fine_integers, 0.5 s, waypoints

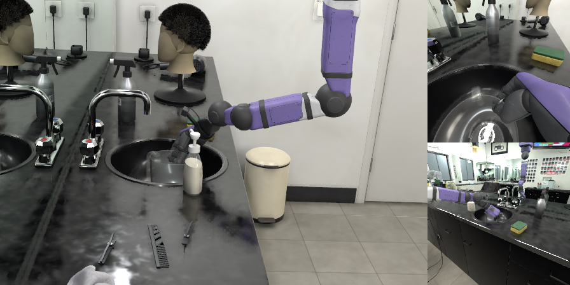R 151 400 -10, -17 55 -82, 99 9 -15, 0, tips 15 43 121, 21 55 121, 2 53 122, -12 48 118, -28 53 107. Camera -1613 425 730, 93 -8 -36, -6 -100 6
15132,39975,-1038,-17775,-18643,-3969,0,1522,4344,12130,2113,5464,12103,243,5272,12170,-1162,4841,11842,-2816,5263,10679

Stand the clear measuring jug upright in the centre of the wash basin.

15127,39973,-843,-17771,-18646,-3929,0,2141,8147,9427,1984,3045,11035,475,4062,11521,-1135,4636,11766,-2799,5338,10691
